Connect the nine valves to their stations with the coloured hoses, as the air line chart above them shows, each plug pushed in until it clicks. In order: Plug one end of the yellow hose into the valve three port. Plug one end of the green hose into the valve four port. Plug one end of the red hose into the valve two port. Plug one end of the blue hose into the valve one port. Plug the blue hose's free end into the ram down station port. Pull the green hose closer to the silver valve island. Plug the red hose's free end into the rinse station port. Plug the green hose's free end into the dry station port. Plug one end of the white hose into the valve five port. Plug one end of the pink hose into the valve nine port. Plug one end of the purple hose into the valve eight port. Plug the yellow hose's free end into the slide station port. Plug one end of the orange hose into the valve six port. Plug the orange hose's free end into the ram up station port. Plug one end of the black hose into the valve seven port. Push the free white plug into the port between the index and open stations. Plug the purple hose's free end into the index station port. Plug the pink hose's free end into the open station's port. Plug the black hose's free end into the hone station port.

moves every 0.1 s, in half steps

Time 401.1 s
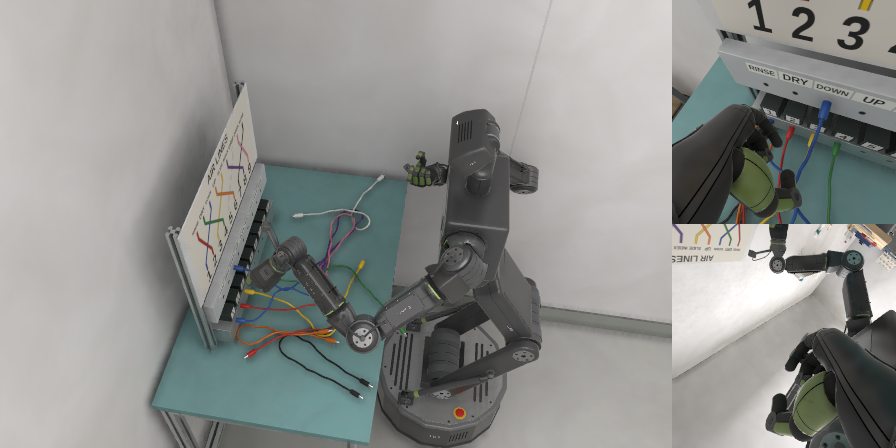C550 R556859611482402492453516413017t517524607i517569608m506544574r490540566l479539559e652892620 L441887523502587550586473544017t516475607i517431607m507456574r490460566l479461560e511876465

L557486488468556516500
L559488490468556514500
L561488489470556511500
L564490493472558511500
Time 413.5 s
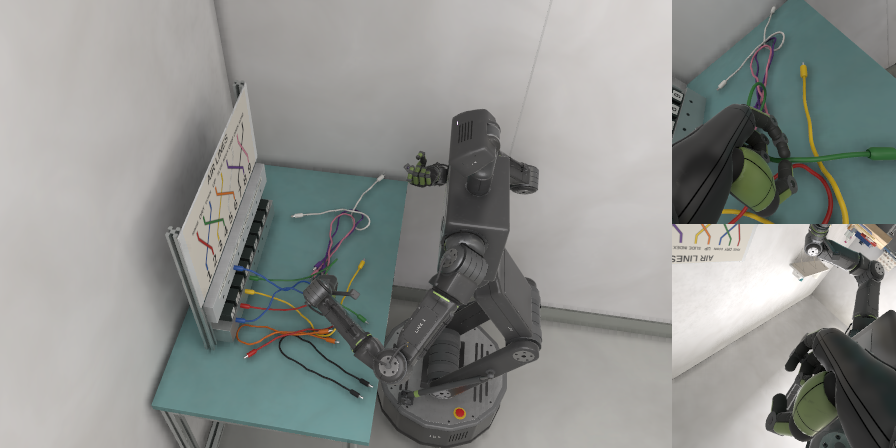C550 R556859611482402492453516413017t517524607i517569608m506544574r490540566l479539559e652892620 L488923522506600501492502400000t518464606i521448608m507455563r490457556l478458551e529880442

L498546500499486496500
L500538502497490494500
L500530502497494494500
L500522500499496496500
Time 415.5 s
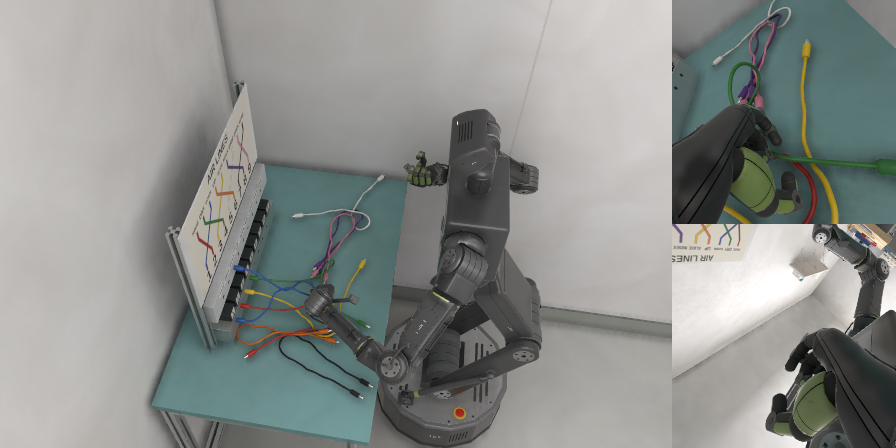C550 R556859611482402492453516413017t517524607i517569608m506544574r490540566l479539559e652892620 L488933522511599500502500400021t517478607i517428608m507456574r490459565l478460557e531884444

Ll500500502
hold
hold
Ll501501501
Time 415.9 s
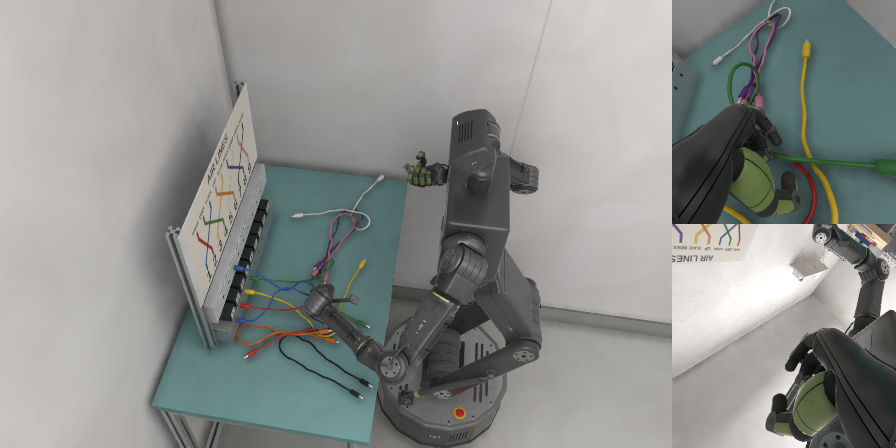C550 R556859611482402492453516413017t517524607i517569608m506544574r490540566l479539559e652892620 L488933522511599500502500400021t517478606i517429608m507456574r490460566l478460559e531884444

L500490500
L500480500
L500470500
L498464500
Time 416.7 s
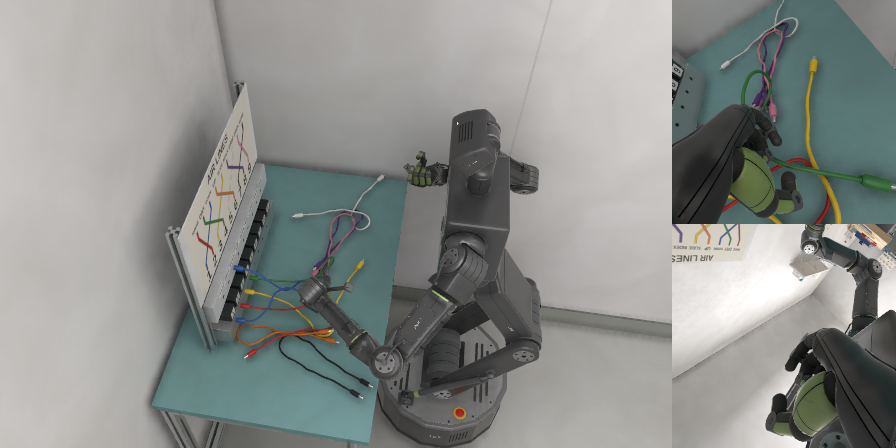C550 R556859610482402492453516413017t517524607i517569608m506544574r490540566l479539559e652892620 L485920522516599495502494400021t517478606i517429608m507456574r490460566l479461560e525880446

L474466501485498486500
L478472502488498488500
L484478501490500492500
L488484500491500494500
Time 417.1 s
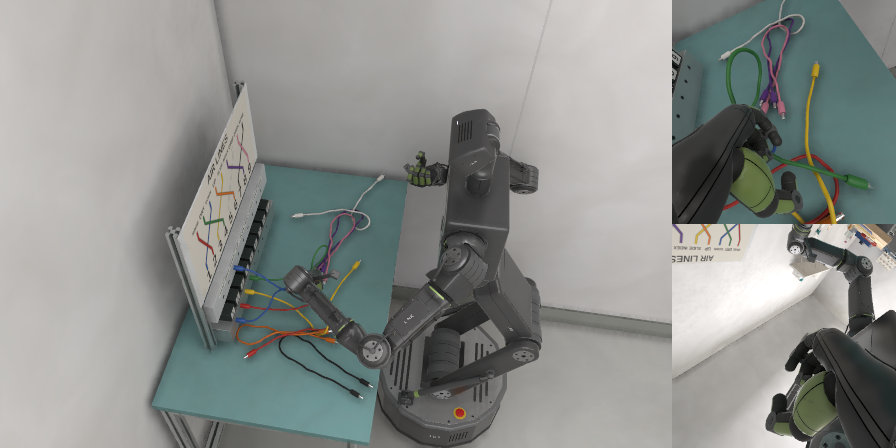C550 R556859611482402492453516413017t517524607i517569608m506544574r490540566l479539559e652892620 L480914522524596486502485401021t517478606i517429608m507456574r490460566l479461560e518876452

L494490499
hold
hold
hold
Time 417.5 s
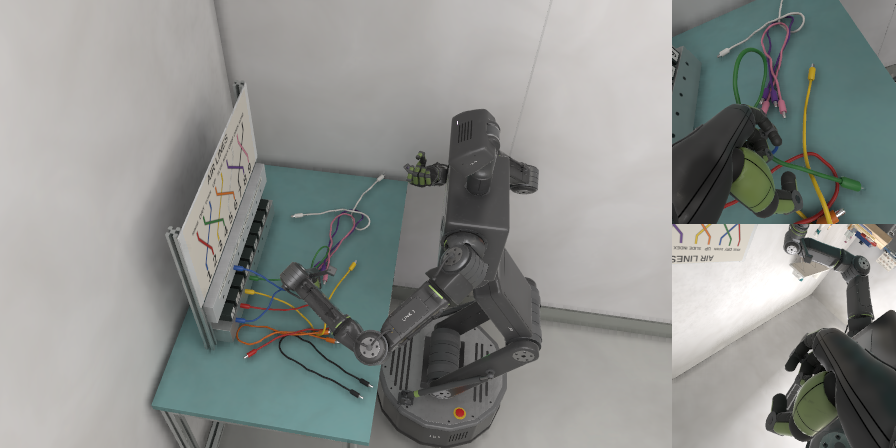C550 R556859611482402492453516413017t517524607i517569608m506544574r490540566l479539559e652892620 L479913522526595483502482402021t517478606i517429608m507456574r490460566l479461560e516875454

hold
hold
hold
hold
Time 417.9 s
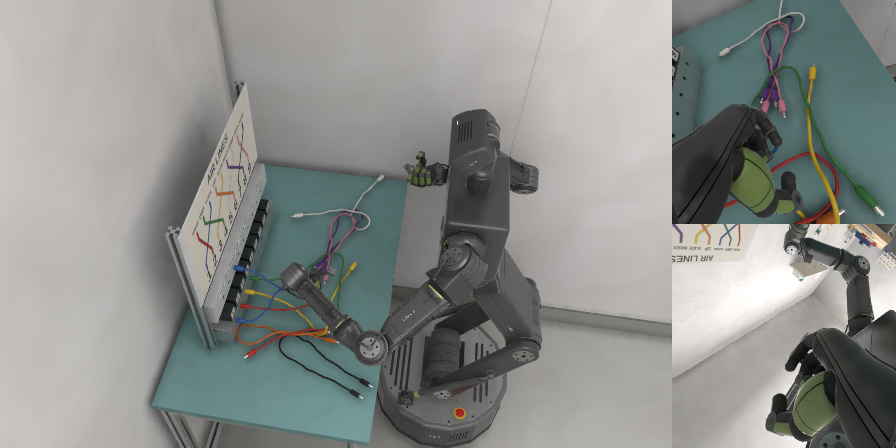C550 R556859611482402492453516413017t517524607i517569608m506544574r490540566l479539559e652892620 L479913521526595484502482402021t517478606i517429608m507456574r490460566l479461560e516875454

hold
hold
hold
hold
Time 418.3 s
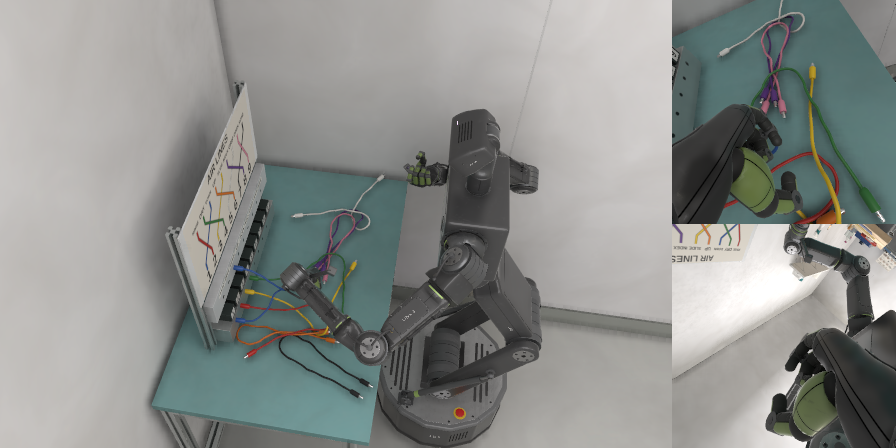C550 R556859611482402492453516413017t517524607i517569608m506544574r490540566l479539559e652892620 L479913521526595484502482402021t517478606i517429608m507456574r490460566l479461560e517875453

L500490500508492499500t500498499i500502499
L498482502515484495500t500492498i501508497m500500498r500500498l500500498
L497474505523478492500t500496499i500504499m499500500r500500499l500500499
L495468509529474491500t501490497i501509497m500500498r500500498l500500498e522502474
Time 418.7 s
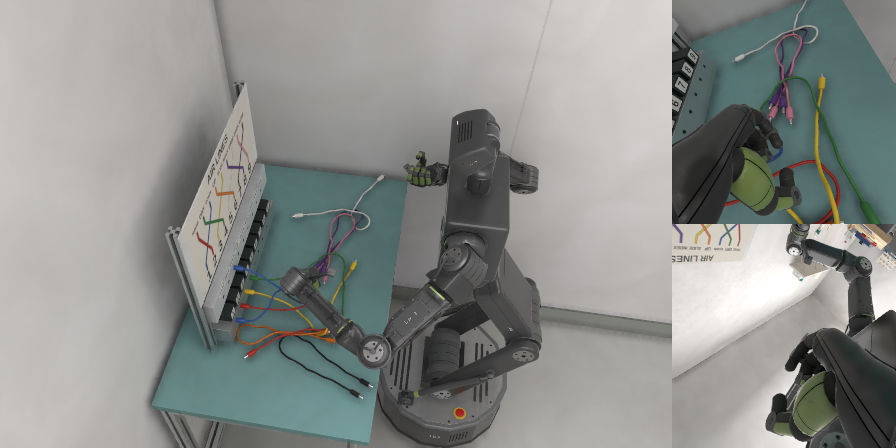C550 R556859611482402492453516413017t517524607i517569608m506544574r490540566l479539559e652892620 L479910523530595496511493401013t517473605i518434606m506456573r490460565l479461558e519876451

L494460513537466489500t500503501i499497502m500500502r500500501l500500501
L491454518542462486500
L491448516549458481500m500500502
L492442510553458478500
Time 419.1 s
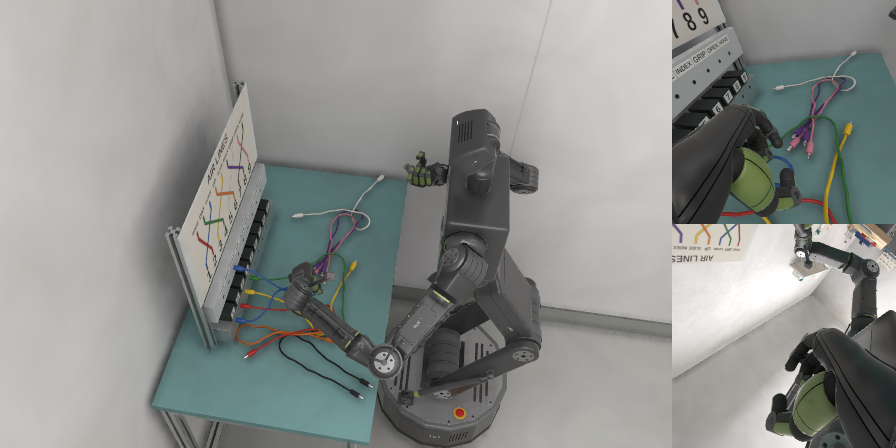C550 R556859611482402492453516413017t517524607i517569608m506544574r490540566l479539559e652892620 L478901527535589528534516407015t517474606i517432608m506456574r490460566l479461559e526879445

L492432499557458476500
L496428489560460473500
L510444474560462471500
L526464465556468470500
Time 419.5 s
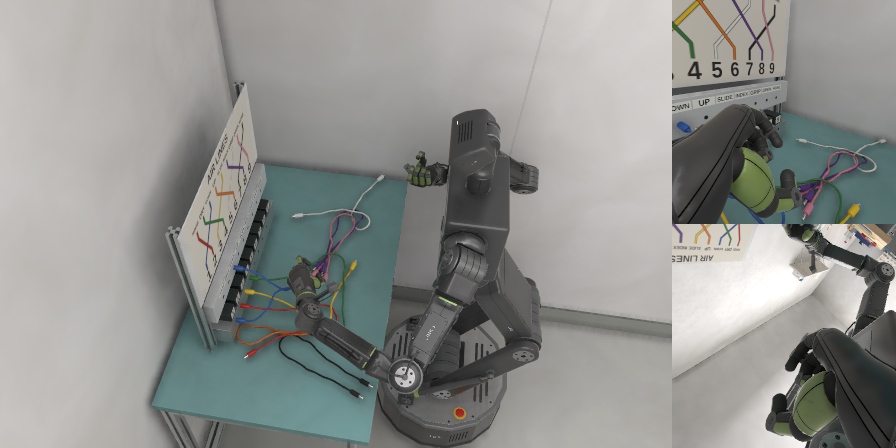C550 R556859611482402492453516413017t517524607i517569608m506544574r490540566l479539559e652892620 L476886527534560572565541436017t517475606i517431608m506456575r490460566l479461559e540885438

L555476464553474468500
L581482465552482473500
L602488468546488482500
L615494472539492489500
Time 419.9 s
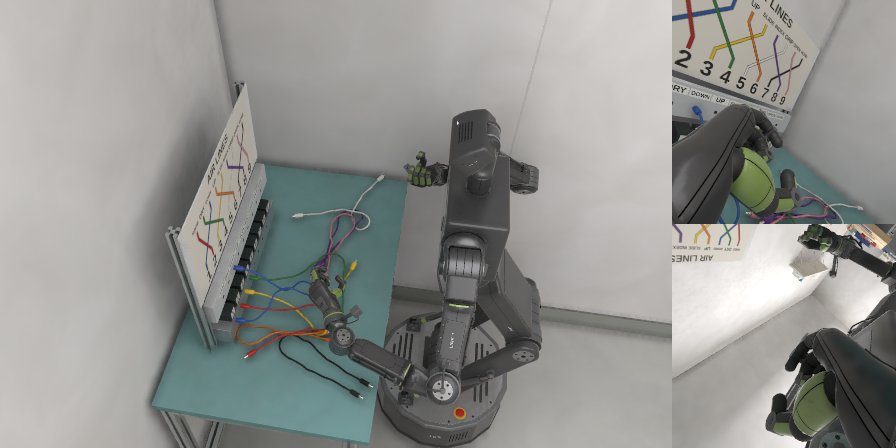C550 R556859610482402492453516413017t517524607i517569608m506544574r490540566l479539559e652892620 L489879519528520594583544466017t517475606i517431608m506456575r490460566l479461559e566893435

L620498477532492494500e658542543
L620502481526490499500e658528555
L613498482521490502500
L602490480515490503500
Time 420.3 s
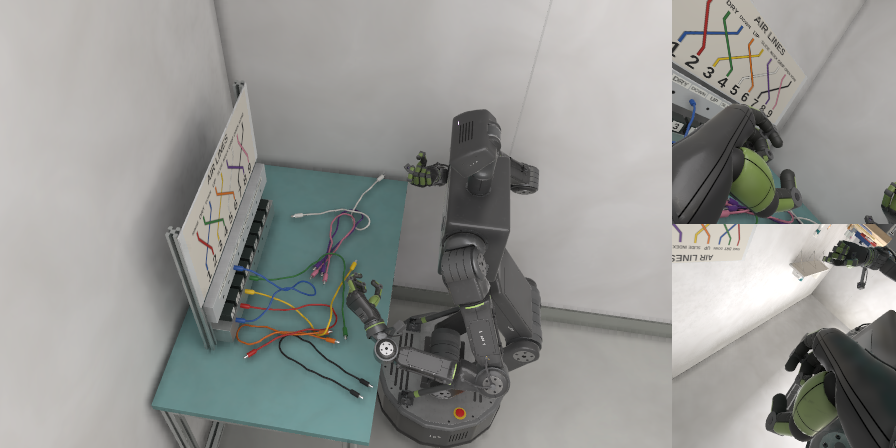C550 R557859610482402492453516413017t517524607i517569608m506544574r490540566l479539559e652892620 L517878513518497598587547485017t517475606i517431608m506456575r490460566l479461559e600898444

L586488481511492502500e615484563
L571488486508492501500e597490578
L555488490506492501500e579492577
L540492495504494501500e558490555
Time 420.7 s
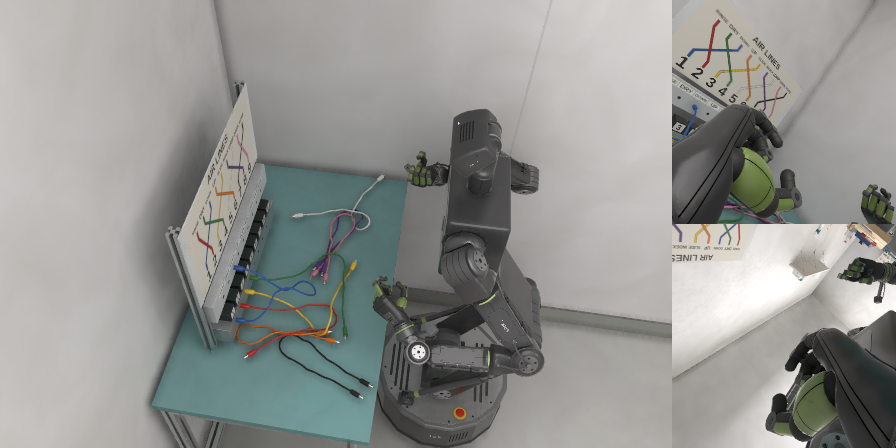C550 R557859610482402492453516413017t517524607i517569608m506544574r490540566l479539559e651892620 L533875509510491599587549495017t517475606i517431608m506456575r490460566l479461559e622895459

L522496498502496500500
L506498501502500500500
L498498500
hold
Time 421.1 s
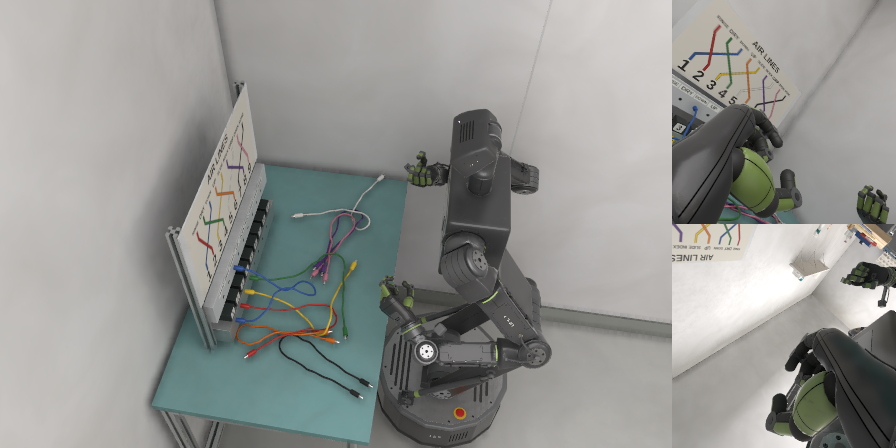C550 R557859611482402492453516413017t517524607i517569608m506544574r490540566l479539559e651892620 L536874509509490599587549497017t517475606i517431608m506456575r490460566l479461559e626894462

hold
hold
hold
L498502502
hold
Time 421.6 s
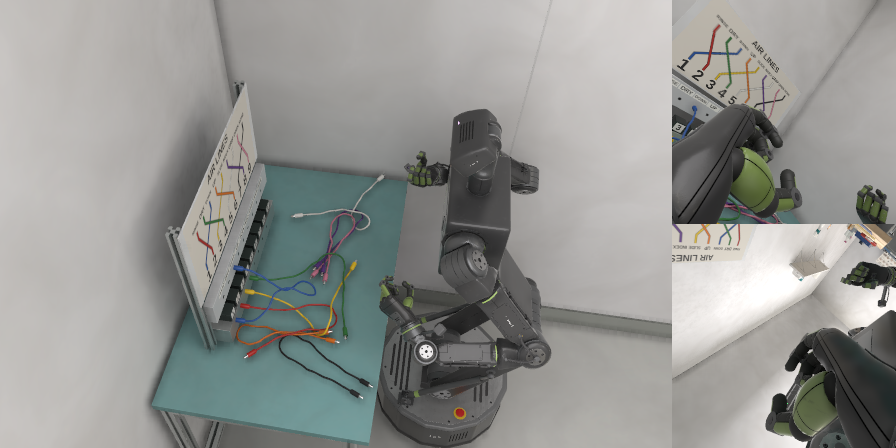C550 R557859611482402492453516413017t517524607i517569608m506544574r490540566l479539559e651892620 L536875509509490599587549497017t517475606i517431608m506456575r490460566l479461559e625894462

hold
hold
B501503500
B504511500
L495500497 B507523500
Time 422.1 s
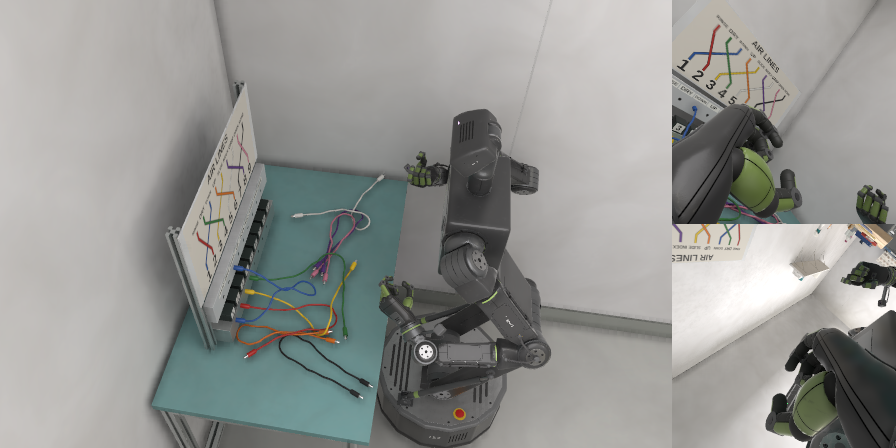C550 R556860610482402492452515413017t517524607i517569608m506544574r490540566l479539559e650892619 L536874508509490599587549497017t517475606i517431608m506456575r490460566l479461559e624894461

B511535499
B515544499
B517551499
B518556499
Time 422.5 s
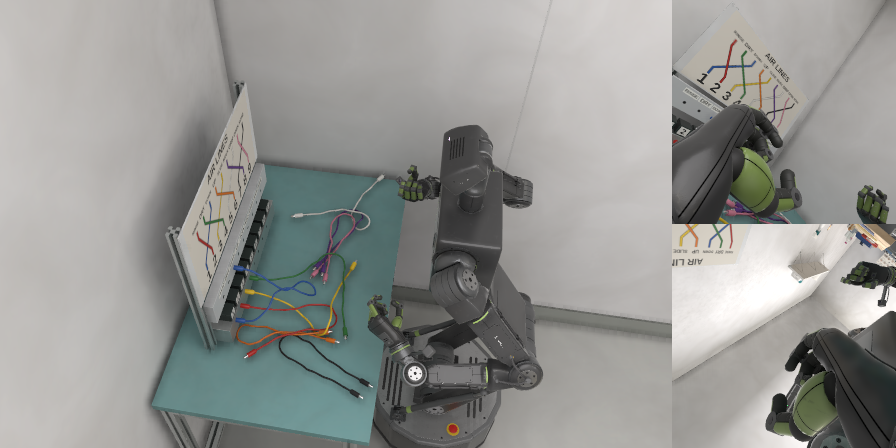C550 R547859592482402492452516414017t517524607i517569608m506544574r490540566l479539559e642892602 L526875490509490599587549497017t517475606i517431608m506456575r490460566l479461559e615894444

B519559499
B519557499
B518555499
B516549499
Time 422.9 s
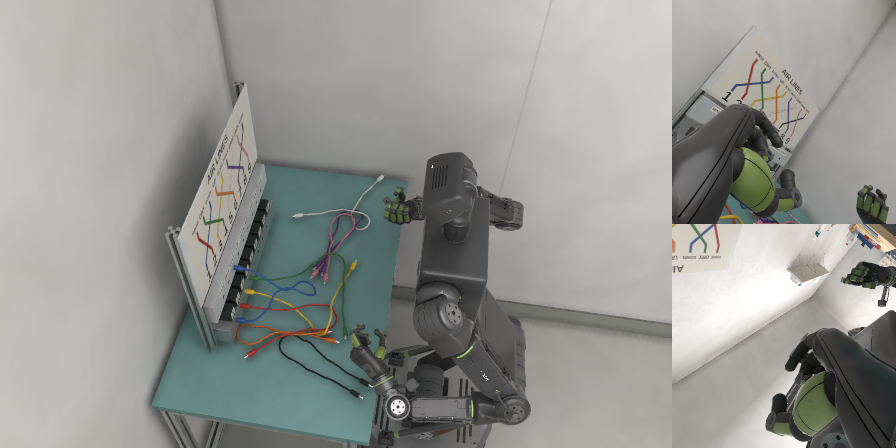C550 R534859569482402492452516414017t517524607i517569608m506544574r490540566l479539559e629892578 L513875467510490599587549496017t517475606i517431608m506456575r490460566l479461559e602894420

B514541499
B511531499
B506519500
B502508500
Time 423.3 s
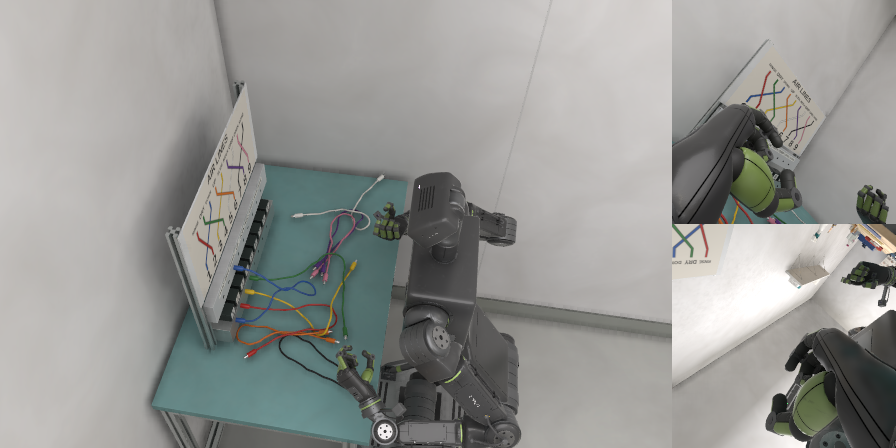C550 R527859555482402492452516414017t517524607i517569608m506544574r490540566l479539559e622892565 L505875454510490599587549496017t517475606i517431608m506456575r490460566l479461559e595894407

hold
hold
hold
hold
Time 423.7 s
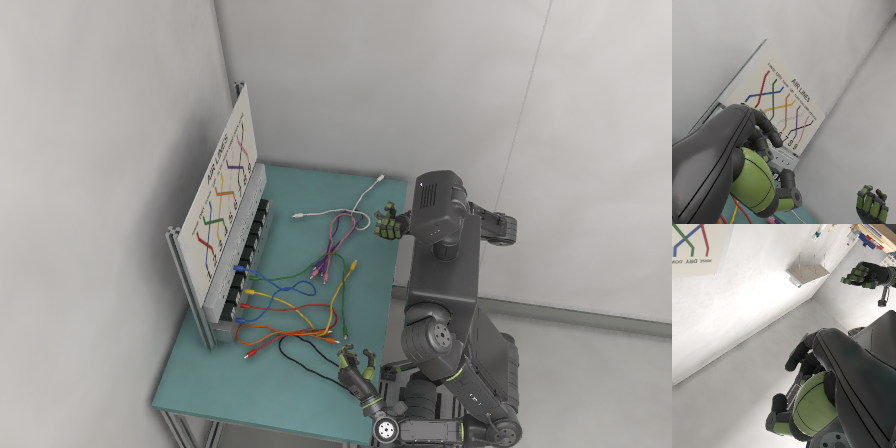C550 R528859556482402492452516414017t517524607i517569608m506544574r490540566l479539559e622892565 L506875455510490599587549496017t517475606i517431608m506456575r490460566l479461559e595894407

hold
hold
hold
hold
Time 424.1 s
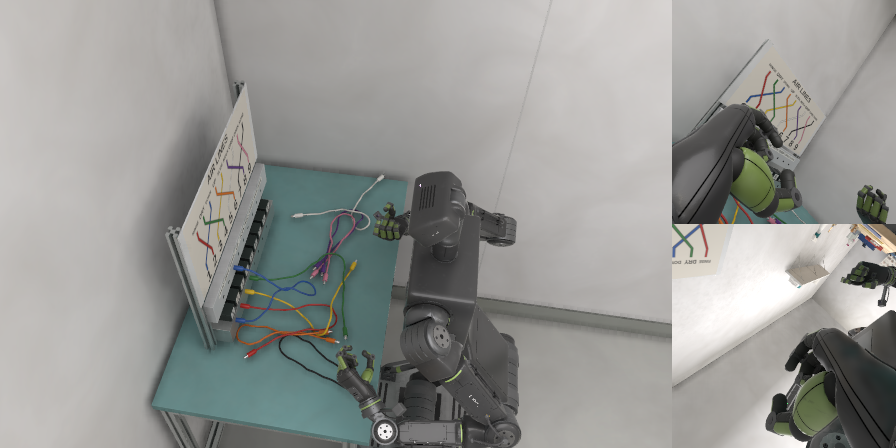C550 R527859556482402492452516414017t517524607i517569608m506544574r490540566l479539559e622892565 L506875454510490599587549496017t517475606i517431608m506456575r490460566l479461559e595894407

R494500499509500504500
R487500494518498507500
R480500490527498511500
R477500488533498514500
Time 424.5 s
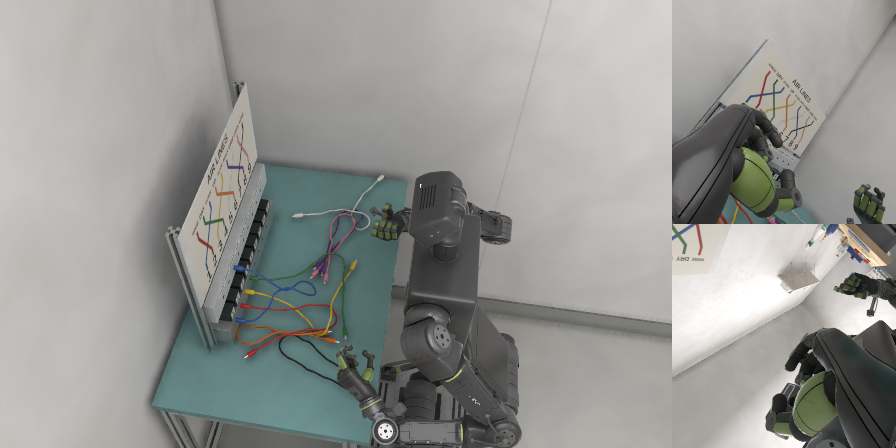C550 R525860554487403480452523416017t517524607i517569608m506544574r490540566l479539559e618894569 L506875454510490599587549496017t517475606i517431608m506456575r490460566l479461559e595894407

R475502486540498517500
R468502483547500522500
R461500479552500527500
R456500473556500528500e432504572
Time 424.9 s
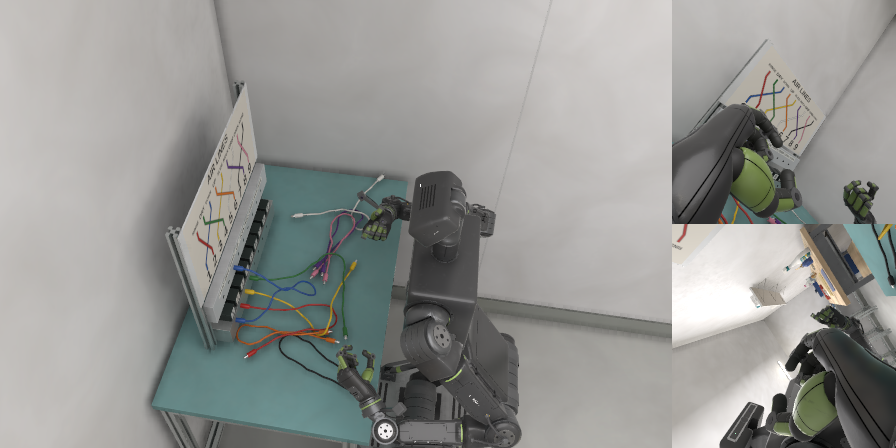C550 R520861549503414448447542427017t517524607i517569608m506544574r490540566l479539559e607898580 L506875455510490599587549496017t517475606i517431608m506456575r490460566l479461559e595894407

R450502471558500530500
R443502466558498530500
R431504458553494523500
R422506449547490512500
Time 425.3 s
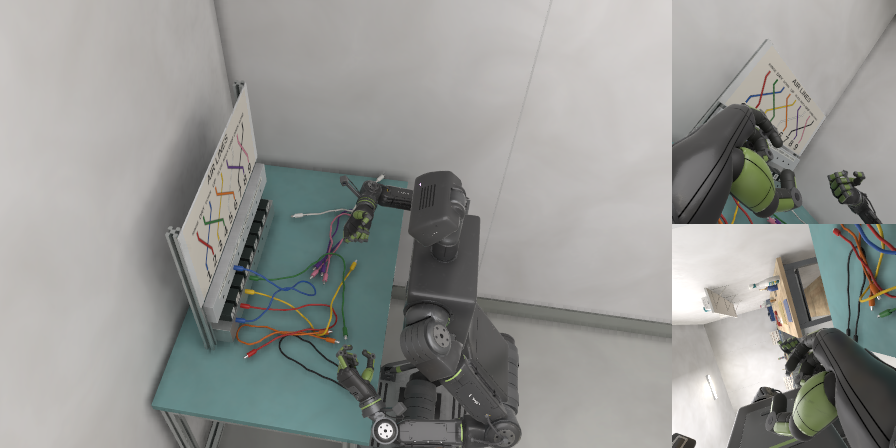C550 R508863541521446419438557446017t517524607i517569608m506544574r490540566l479539559e587897596 L506875455510490599587549496017t517475606i517431608m506456575r490460566l479461559e595894407

R412506441536492495500
R409508437525494481500
R409508435519498468500
R408508434515502461500
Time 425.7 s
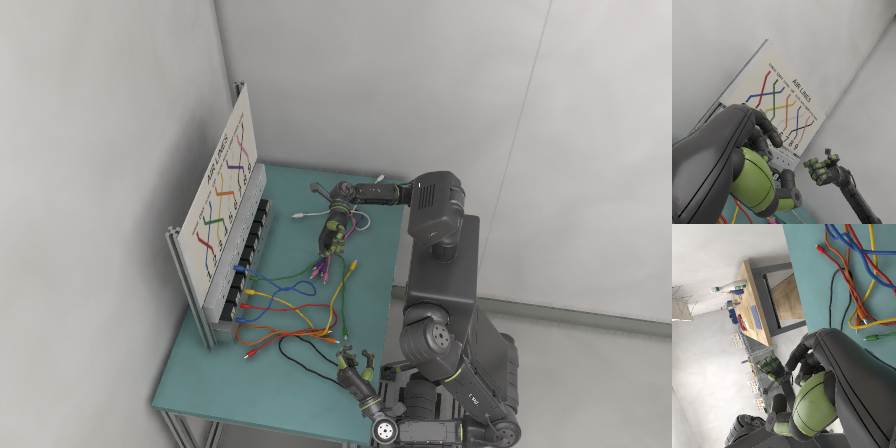C550 R489865527522462410447573456017t517524607i517569608m506544574r490540566l479539559e560893604 L506875455510490599587549496017t517475606i517431608m506456575r490460566l479461559e595894407

R412508433516504456500
R415510436516506454500
R417512438518510452500
R419514438520514454500e402476467
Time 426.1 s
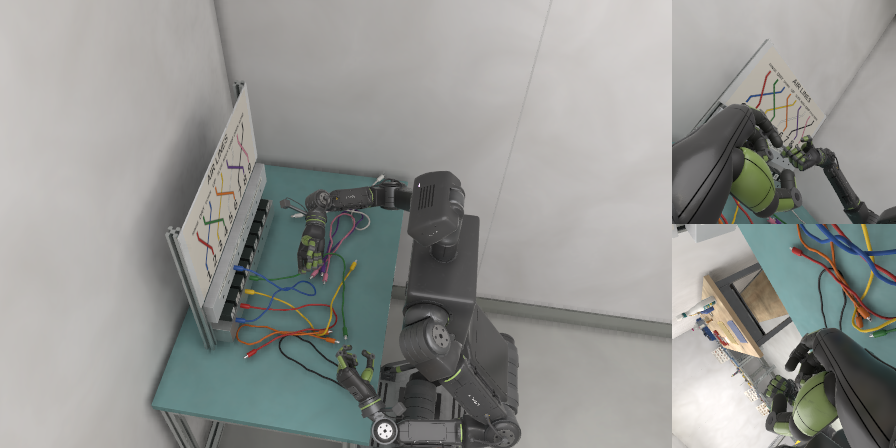C550 R470868514507468405472590468017t517524607i517569608m506544574r490540566l479539559e537889601 L506875455510490599587549496017t517475606i517431608m506456575r490460566l479461559e595894407

R419516438524518455500e405472461
R421522437527522458500
R427530434533524468500
R430538431538524475500
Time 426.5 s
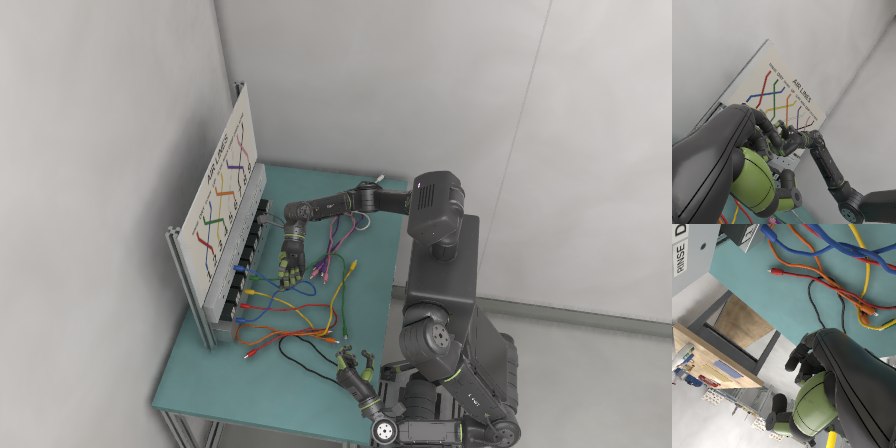C550 R451874500485490402496599490017t517524607i517569608m506544574r490540566l479539559e517881592 L505875455510490599587549496017t517475606i517431608m506456575r490460566l479461559e595894407

R434550439544522486500
R438562448550520497500
R446574463556514506500
R457582475557506510500
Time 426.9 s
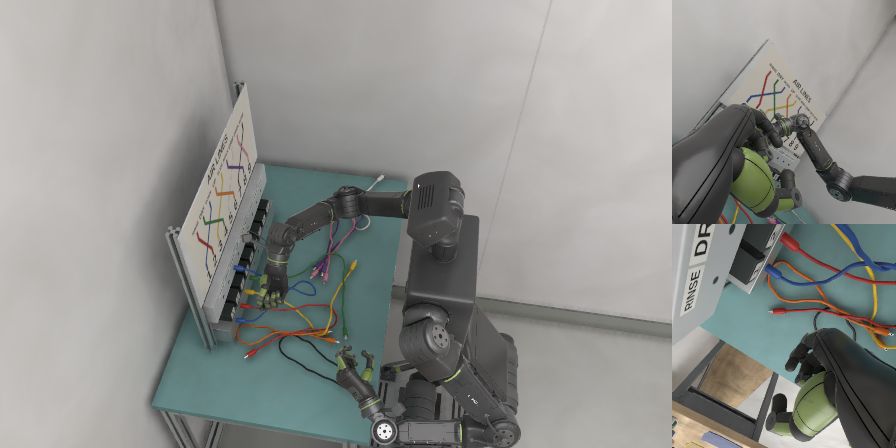C550 R437889490472525407500596526017t517524607i517569608m506544574r490540566l479539559e502872579 L505875454510490599587549496017t517475606i517431608m506456575r490460566l479461559e595894407

R471588485557496514500
R484588489558488518500
R492582491557480520500
R497576494553476521500
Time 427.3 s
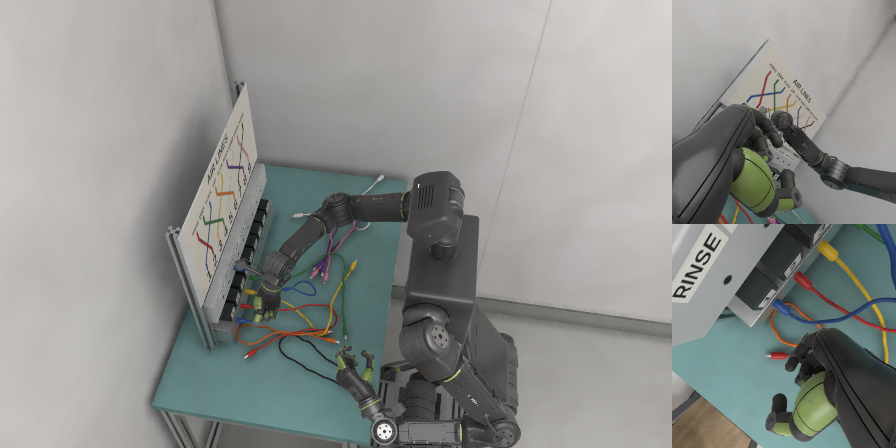C550 R432906488472555421488579560017t517524607i517569608m506544574r490540566l479539559e495868568 L505875454510490599587549496017t517475606i517431608m506456575r490460566l479461559e595894407

R497566496546474520500
R500556498542474519500
R502544500533476516500
R502536500527480511500
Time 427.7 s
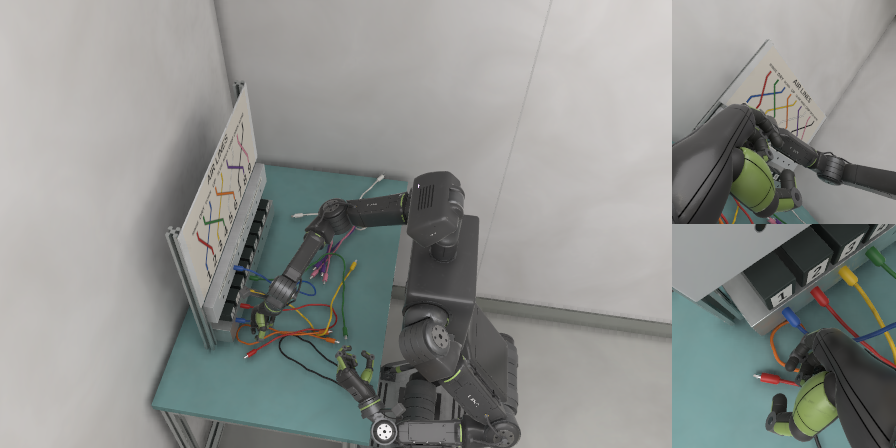C550 R431921488477576439464552578017t517524607i517569608m506544574r490540566l479539559e493867561 L505875454510490599587549496017t517475606i517431608m506456575r490460566l479461559e595894407

R500528500522484508500
R500520500516488507500
R502510502509494504500
hold
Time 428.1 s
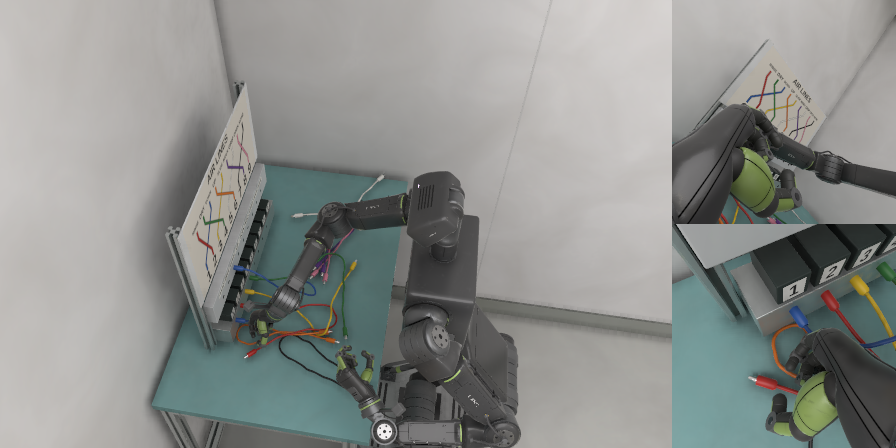C550 R431927488478583448452538579017t517524607i517569608m506544574r490540566l479539559e492867558 L505875454510490599587549496017t517475606i517431608m506456575r490460566l479461559e595894407

R500498502
hold
hold
R502502500509498506500
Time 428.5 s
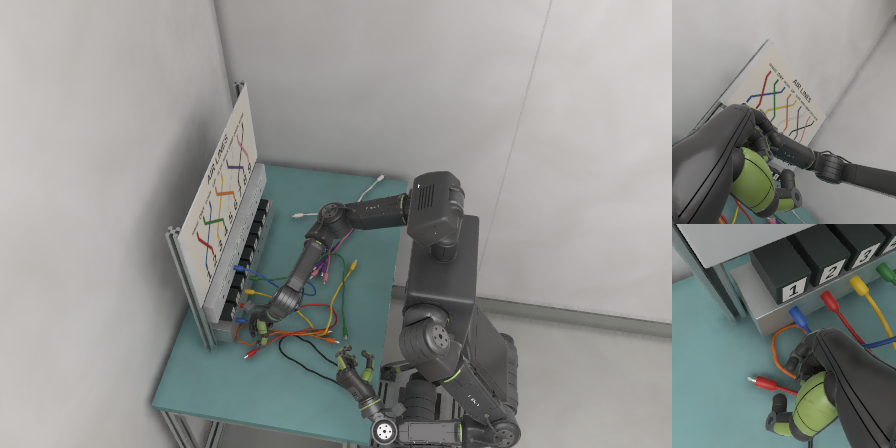C550 R431927488478583448453537580017t517524607i517569608m506544574r490540566l479539559e492867557 L505875454510490599587549496017t517475606i517431608m506456575r490460566l479461559e595894407

R501506496521496514500
R503510493530496519500
R503512493535496522500e497506452
R501510494530496521500e502516457
